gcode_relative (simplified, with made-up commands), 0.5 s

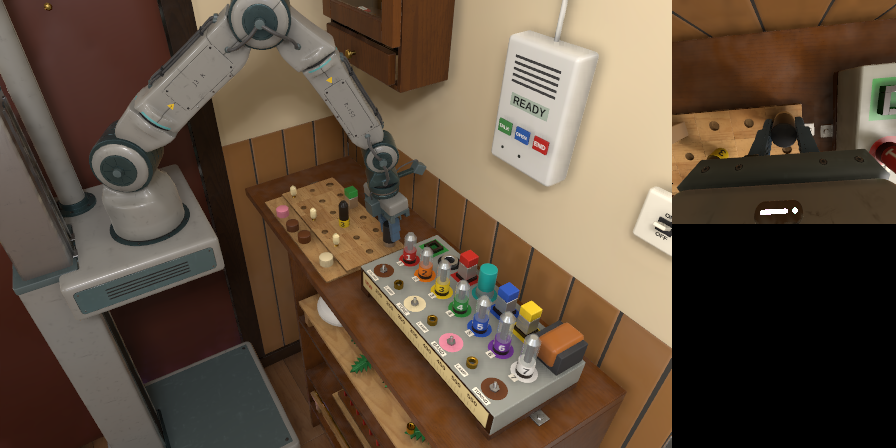R 547 -185 44, 14 0 -99, 1 -100 0, 31. Base. Camera 39 -954 776, 34 71 -61, 88 -46 -5

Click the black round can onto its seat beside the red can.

G91 G1 X10.0 Y-48.4 Z68.2 A0.0 B0.0 C0.0 S1.2
M100 (base) -0.1 0.0 0.0
